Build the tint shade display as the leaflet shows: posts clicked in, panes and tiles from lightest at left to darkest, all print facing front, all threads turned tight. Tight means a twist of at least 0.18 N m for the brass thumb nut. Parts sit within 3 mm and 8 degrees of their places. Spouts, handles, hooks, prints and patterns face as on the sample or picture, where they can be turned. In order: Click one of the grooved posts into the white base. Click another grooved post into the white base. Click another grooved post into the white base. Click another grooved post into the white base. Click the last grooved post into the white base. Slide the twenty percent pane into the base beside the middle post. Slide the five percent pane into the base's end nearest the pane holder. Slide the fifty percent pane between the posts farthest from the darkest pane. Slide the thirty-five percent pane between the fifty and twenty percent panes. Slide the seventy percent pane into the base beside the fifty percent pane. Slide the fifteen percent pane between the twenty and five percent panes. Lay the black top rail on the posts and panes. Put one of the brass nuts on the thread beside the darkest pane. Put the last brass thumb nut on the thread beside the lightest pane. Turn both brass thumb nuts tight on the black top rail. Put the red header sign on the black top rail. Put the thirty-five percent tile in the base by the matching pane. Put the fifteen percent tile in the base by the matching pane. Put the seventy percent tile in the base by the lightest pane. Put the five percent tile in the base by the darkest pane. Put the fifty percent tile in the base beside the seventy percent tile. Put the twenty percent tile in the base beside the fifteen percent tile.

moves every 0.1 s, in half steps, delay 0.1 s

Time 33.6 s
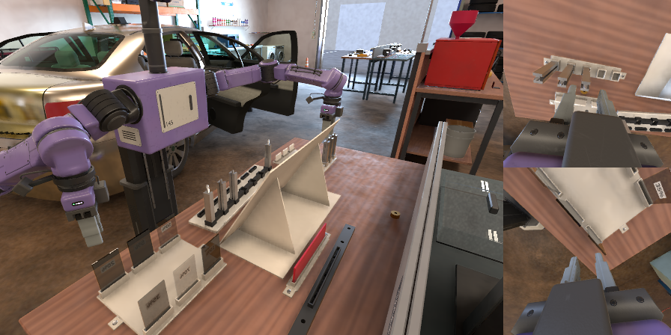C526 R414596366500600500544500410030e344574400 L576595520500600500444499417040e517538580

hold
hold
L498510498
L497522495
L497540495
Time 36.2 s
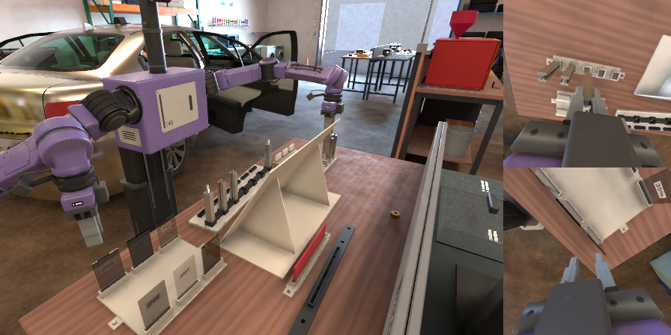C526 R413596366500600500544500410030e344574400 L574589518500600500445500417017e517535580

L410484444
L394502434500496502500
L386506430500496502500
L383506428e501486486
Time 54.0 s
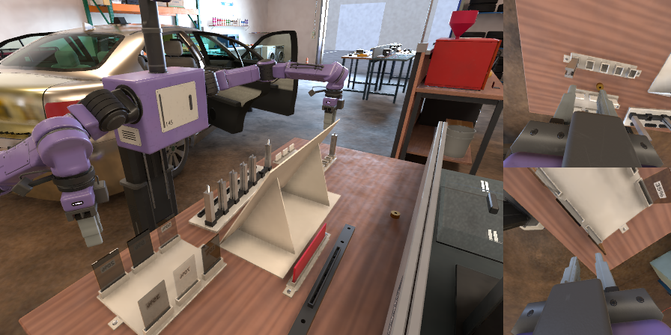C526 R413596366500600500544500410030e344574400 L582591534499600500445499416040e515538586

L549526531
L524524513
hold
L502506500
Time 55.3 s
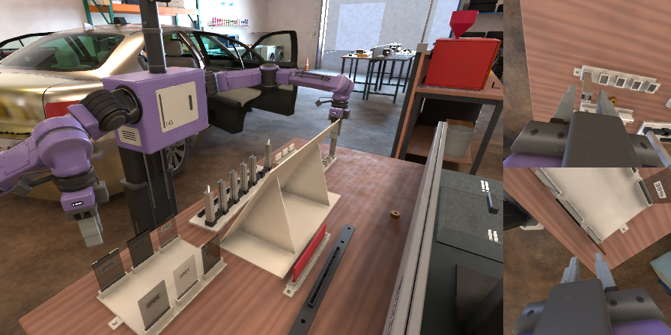C526 R413596366500600500544500410030e344574400 L589604539500600500445500417040e517543582

hold
hold
hold
L500500500500500500460
hold
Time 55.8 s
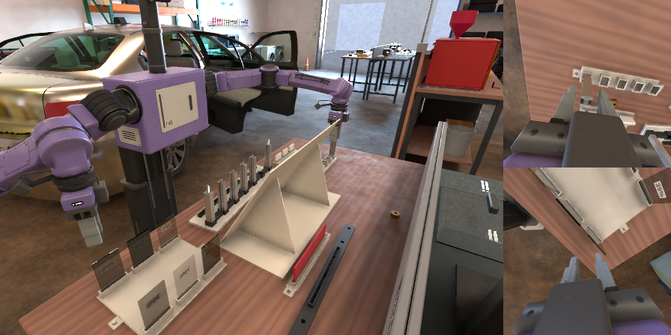C526 R413596366500600500544500410030e344574400 L589606539500600500444500417040e517544582

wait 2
L500498500
L500490500
L500476500
L500456500e500490500
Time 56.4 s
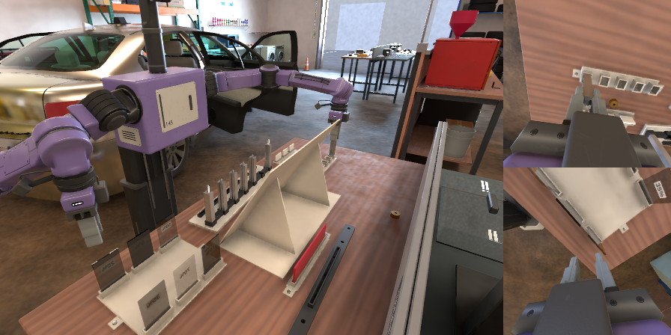C526 R413596366500600500544500410030e344574400 L589606539500600500444500417017e517544582

L500440500e498488502
L500426502
L494420499
L479428485
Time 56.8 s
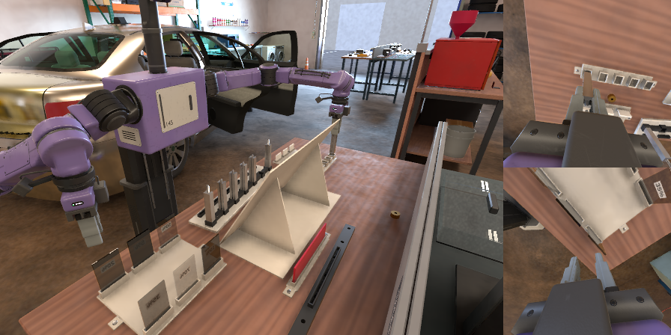C526 R413596366500600500544500410030e344574400 L589598539500600500445500417017e517542582

L456446468502498500500
L428474445
L407494431500496500500
L392510423e490496527
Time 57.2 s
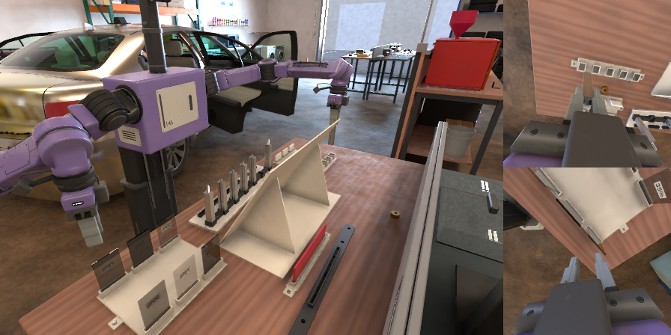C526 R413596366500600500544500410030e344574400 L582588533501600500445501416017e515537585

L386514420500496502500e492498519
L384516420500496502500e496498509
L384514420500496502500e498494502
L382514419500494502500e502492490
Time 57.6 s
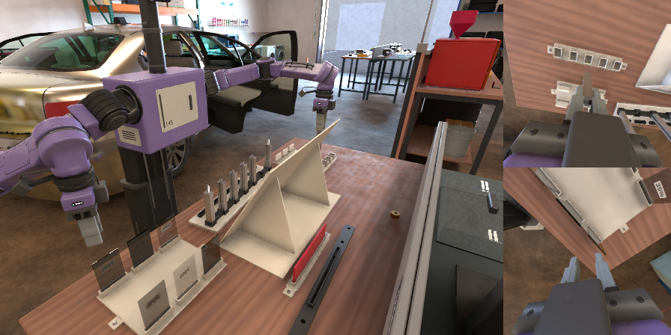C526 R413596366500600500544500410030e344574400 L566589521501600500447501415017e514536587

L382512421
L382512421500494502500
L381512425
L378514433e506484471
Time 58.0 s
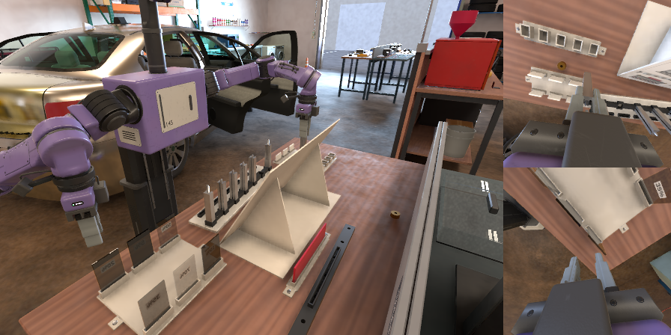C526 R413596366500600500544500410030e344574400 L547592508501600501449501414017e514534585

L373516442498498502500e506488473
L369520455498496502500e506492475
L370522466500494502500e506490475
L376522475e506492475
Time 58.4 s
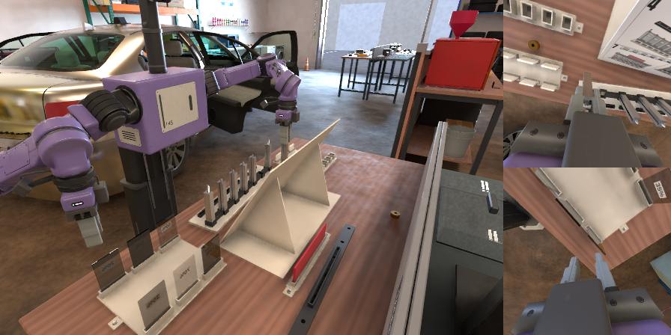C526 R413596366500600500544500410030e344574400 L524595497500600500451500413017e516531580

L391520483500496500500
L417514488
L444510494
L470504498
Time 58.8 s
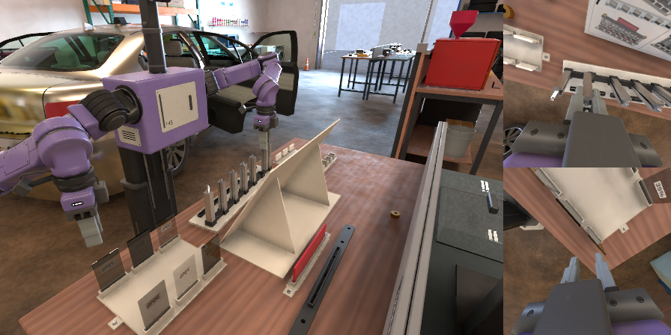C526 R413596366500600500544500410030e344574400 L507598494501600500453500412017e516530576

hold
hold
L500500500
hold
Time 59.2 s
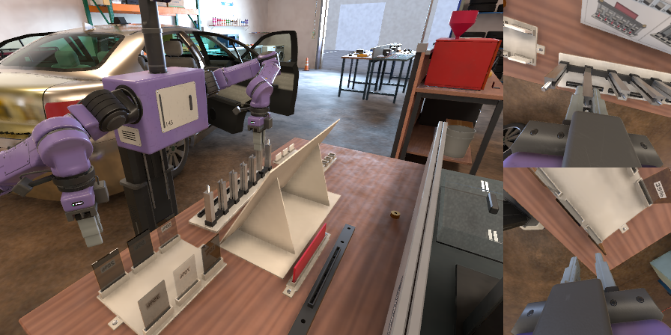C526 R413596366500600500544500410030e344574400 L504598493500600500453500412017e516530575

hold
L507502495
L512504492
L512506492
L507508495
L502512498
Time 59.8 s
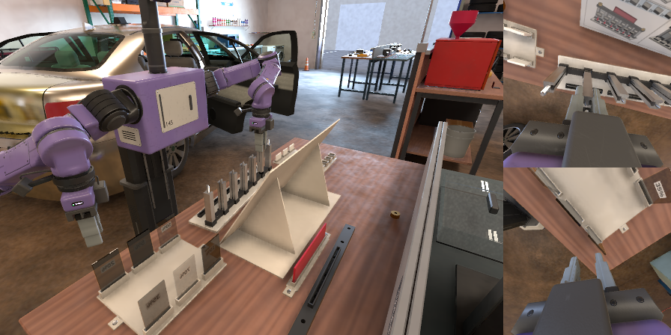C526 R413596366500600500544500410030e344574400 L506599492500600500453500411017e517530575

L500516500
L500522500
L500526500
L500532500
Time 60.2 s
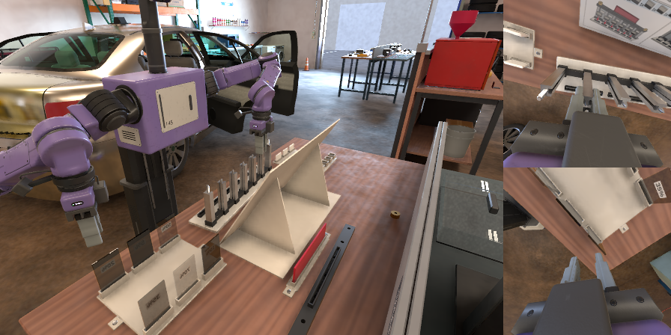C526 R413596366500600500544500410030e344574400 L506603492500600500453500412017e517531574

L500534500e506522499
L500538502
L500542502
L500544500
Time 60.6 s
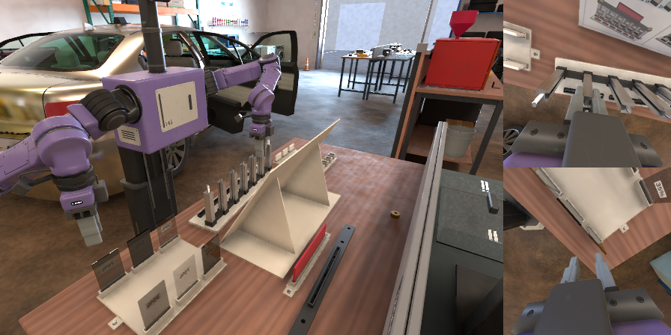C526 R413596366500600500544500410030e344574400 L506605492501600500453500412017e518533574

L500540500
L500520500
L500496500
L500492500
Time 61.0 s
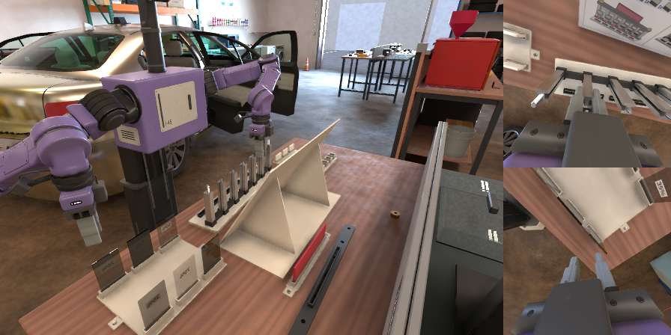C526 R413596366500600500544500410030e344574400 L506605492502600499453500412017e518533574

hold
hold
hold
hold
